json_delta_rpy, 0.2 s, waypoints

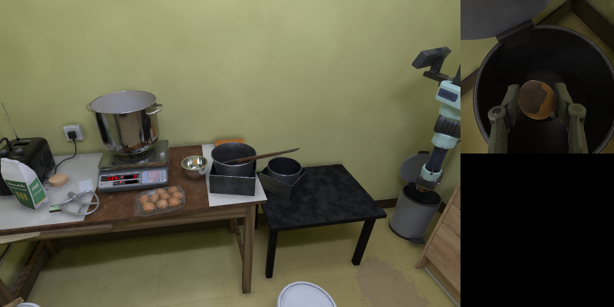R 299 -353 400, 47 -36 -81, -61 -79 -1, 44. Base. Camera -1027 1230 1634, 84 -14 -52, -16 -99 0

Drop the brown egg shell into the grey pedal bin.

{"arm": {"position": {"x": -3.3, "y": -10.5, "z": -43.1}, "rotation": {"roll": 0.5, "pitch": 1.0, "yaw": -1.8}, "grip": 0.39}, "base": {"forward": -0.1, "left": 0.0, "turn_left": 0.0}}
